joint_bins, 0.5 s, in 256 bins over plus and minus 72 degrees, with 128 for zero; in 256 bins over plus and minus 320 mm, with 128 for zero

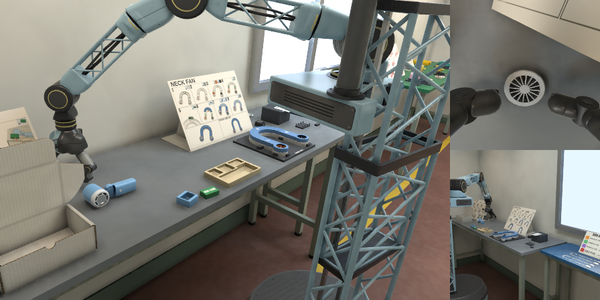R joints -54 76 2 59 -4 45 20, 551 695 28, 0 0 -100, 80 60 0, 47, tips 0 -37 158, 30 125 157, 0 34 160, -30 124 157. Torso joints 677. Base. Camera -572 961 626, 72 -57 -40, -59 -80 7

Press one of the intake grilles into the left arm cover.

128 130 128 126 128 127 128 79 128 128 128 128 128 128 128 128 128 128 128 128 128 128 128 128
